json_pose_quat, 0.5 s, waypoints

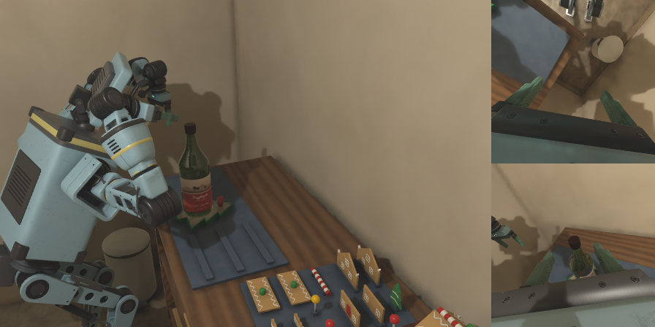R 254 -401 422, 89 16 -42, 17 -99 0, 76. L 467 20 245, 0 0 -100, 0 100 0, 110. Base. Camera -364 -1526 855, 57 69 -43, 76 -65 -3
{"right": {"position": [0.254, -0.401, 0.422], "rotation": [0.048, -0.840, -0.071, -0.535], "gripper": 0.076}, "left": {"position": [0.467, 0.020, 0.245], "rotation": [0.001, -0.001, 1.000, 0.000], "gripper": 0.110}, "base": [0.000, 0.000, 0.000]}

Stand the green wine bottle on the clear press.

{"done": true}
